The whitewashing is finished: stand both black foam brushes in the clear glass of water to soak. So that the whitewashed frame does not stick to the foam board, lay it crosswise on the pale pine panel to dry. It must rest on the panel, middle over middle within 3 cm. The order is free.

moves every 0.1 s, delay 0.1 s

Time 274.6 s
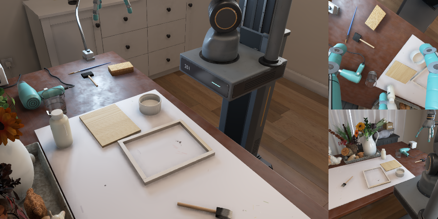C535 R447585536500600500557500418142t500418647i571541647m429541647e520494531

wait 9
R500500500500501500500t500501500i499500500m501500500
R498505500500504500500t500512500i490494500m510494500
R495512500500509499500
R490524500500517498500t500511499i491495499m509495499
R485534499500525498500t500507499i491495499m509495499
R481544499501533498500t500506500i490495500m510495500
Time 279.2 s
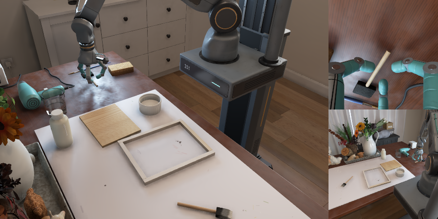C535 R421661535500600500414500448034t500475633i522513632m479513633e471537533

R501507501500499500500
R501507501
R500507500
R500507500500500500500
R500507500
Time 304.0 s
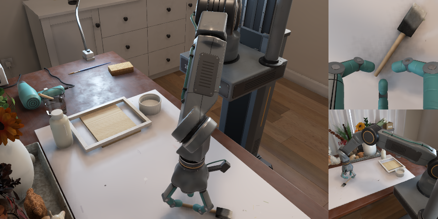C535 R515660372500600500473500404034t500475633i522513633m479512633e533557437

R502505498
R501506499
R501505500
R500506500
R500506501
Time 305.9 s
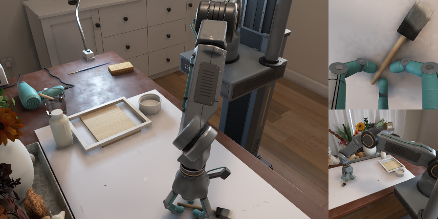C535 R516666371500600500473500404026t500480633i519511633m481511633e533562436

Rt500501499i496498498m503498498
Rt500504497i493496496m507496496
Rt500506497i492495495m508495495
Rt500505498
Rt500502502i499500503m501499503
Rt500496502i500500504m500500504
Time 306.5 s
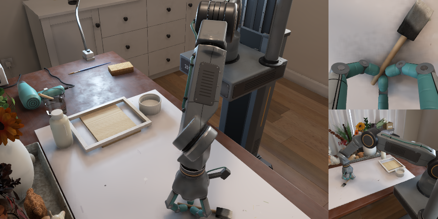C535 R516666371500600500473500404011t500484630i511506628m489506628e533562436

Rt500496502i504502504
Rm503498501
Rm504498501
Ri502501500m504498500
Rm504497500
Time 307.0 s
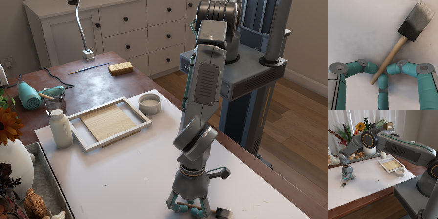C535 R516666371500600500473500404014t500481632i514508633m491505633e533562436

Rm504497500
Rt500504499i496498498m502498498
Rt500506497i493496496m504498495
Rt500508497i491495495m506497494
R500498501t500505497
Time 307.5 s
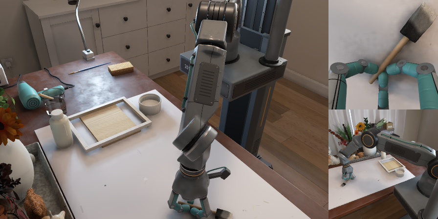C535 R516666371500600500473500404008t500483632i512507631m495503631e533562436

R500495501t500505498m505495497
R500490501t500505498i495497498
R500485501
R500480501t500506497i495497497m505494495
R500476501
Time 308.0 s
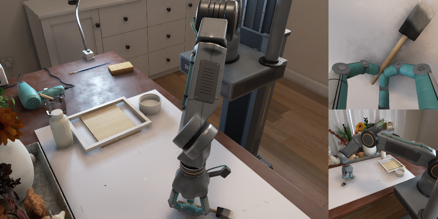C535 R516664371500600500473500404005t500484632i509505630m496504631e533560436

R500473501
R500472501
R500476501
R500483501
hold
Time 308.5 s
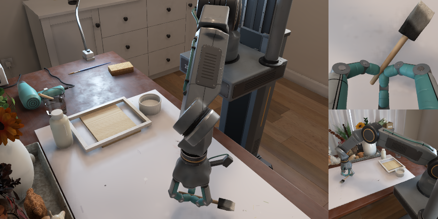C535 R516655371500600500473500404004t500485632i509505631m496504631e533554438

hold
hold
hold
R495491505499505499500
R490482509499510497500
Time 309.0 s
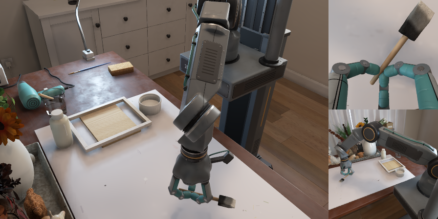C535 R516652371500600500473500404004t500485632i509505631m496504631e534553439

R481467516498519494500
R475455522497527492500
R468443527496534490500
R465436531495539489500
R462433533494541488500t500506497m505494496
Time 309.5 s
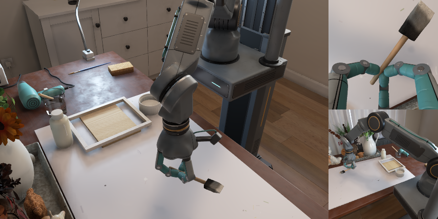C535 R507637378508599494444500417004t500485632i509505631m496504631e528541446

R461433534493542487500
R460437534493543486500
R459443535494544485500
R459452536495544484500
R459459536495544483500
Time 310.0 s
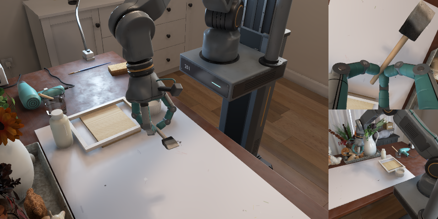C535 R492611391518595477407509464004t500485632i509505631m496504632e519521465

R459467536496544482500
R459473535496543481500
R460479535497543480500
R460484536497543479500
R460489536497542479500
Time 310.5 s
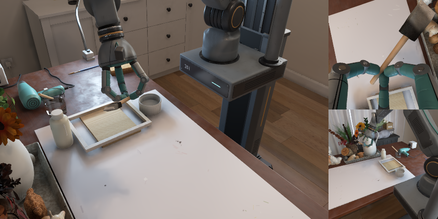C535 R475599404522588458408533522004t500485632i509505631m496504632e512512481

R459493536497542478500
R459496535497541477500
R459498535497541476500
R460499535496541476500
R460500536496541475500
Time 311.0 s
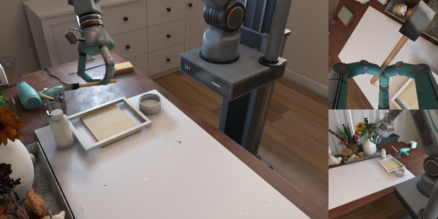C535 R460597417520580443444557560004t500485632i509505631m496504632e505510492

R460500536495540475500
R460500536494540474500
R459500536493540474500
R459500536492539474500
R459501537491539474500
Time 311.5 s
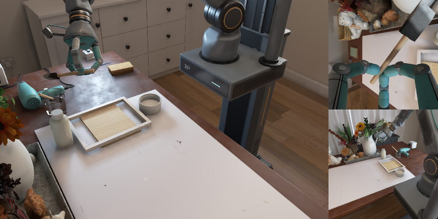C535 R442597432509568427514572568004t500485632i509505631m496504632e498511502

R459502537490538473500
R458503537490538473500
R458504537488537473500
R457505537487537473500
R457506538486536473500
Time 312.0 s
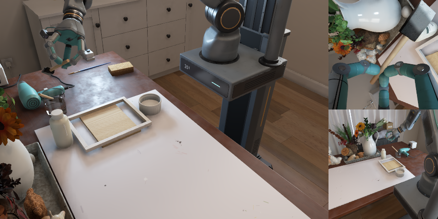C535 R426598445493558419565564540004t500485632i509505631m496504632e491514512

R456508538485536472500
R456509538483535472500
R455511539482535473500
R456512539481534474500
R460515536482530477500
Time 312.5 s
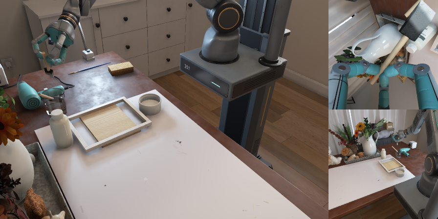C535 R406601462469545416593531482004t500485632i509505631m496504632e484520520

R466518530484525480500
R476523523488518486500
R486527515492511492500t500507496i495497496m504494496
R494530510496506496500
R499531506
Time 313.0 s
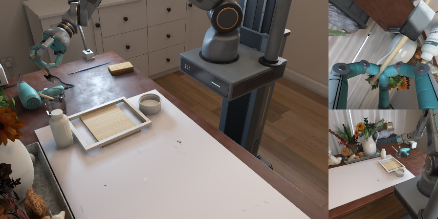C535 R394609472455538419588504453004t500485632i509505631m496504632e477528525

R501531504
R502532503
R502532503
R502532504
R502529504
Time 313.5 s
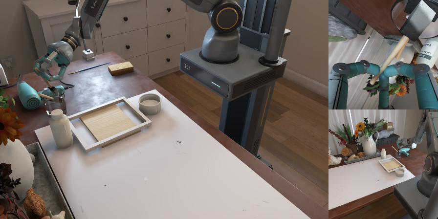C535 R394622474454538420587502451004t500485632i509505631m496504632e472536526

R501525503
R501517502
R501509501
hold
hold
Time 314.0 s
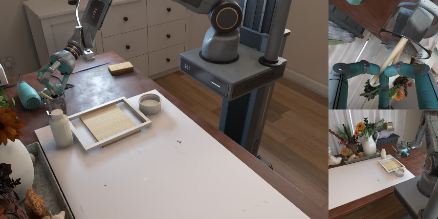C535 R394632475454538420587502451004t500485632i509505631m496504632e468543527

hold
hold
hold
Rt500503498i497498498m502497498
Rt500499500i499500500m501500500
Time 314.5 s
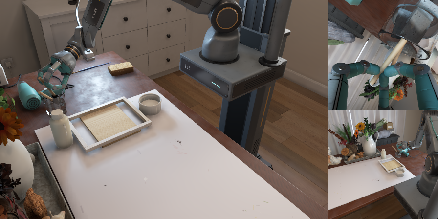C535 R394632475454538420587502451004t500485632i509505631m496504632e468543527

Rt500498500i502501500m498501500
Rt500496500i504502500m496502500
Rt500491500i508504500m487507500
Ri508504501m486507500
Rt500498500m489505500
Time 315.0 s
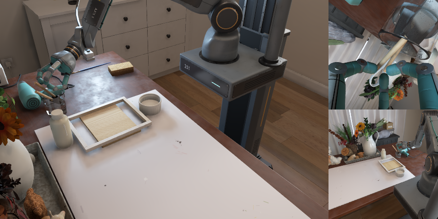C535 R394632475454538420587502451018t500478632i514508631m489508632e468543527

hold
Ri502501501
hold
R502495502
R504489506
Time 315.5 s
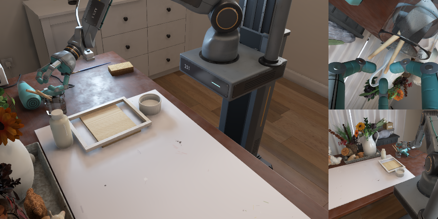C535 R394632475454538420587502451028t500478632i519511632m481511632e468543527

R508478513t500490502i511506503m490506503
R512468520t500486508i519511513m481511514
R515458525t500473513i525515513m475514514
R517453528
R517451529t500486506
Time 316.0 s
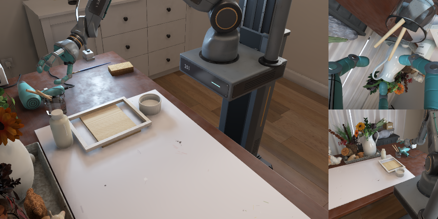C535 R398621482454538420587503451073t500457643i539523645m461523645e472535530

R518451528i504502501
R516456525
R513465521t500498499
R509476514t500498500
R505487508
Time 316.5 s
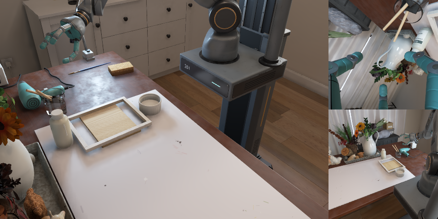C535 R404604492454538420587503451089t500448646i546527647m455526647e483521536

hold
hold
hold
hold
hold
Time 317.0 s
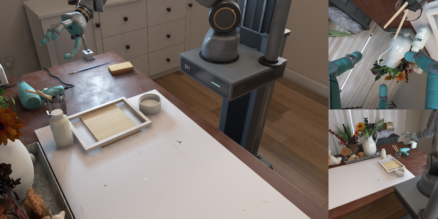C535 R405602493454538420587502451089t500447647i546527647m455526647e485519537

hold
hold
hold
hold
hold
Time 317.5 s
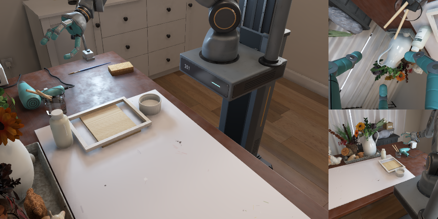C535 R405602493454538420587502451089t500447647i546527647m455526647e485519537

hold
hold
hold
hold
hold
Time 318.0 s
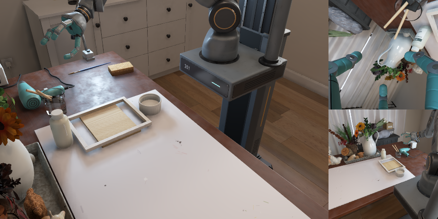C535 R405602493454538420587502451089t500447647i546527647m455526647e485519537

done
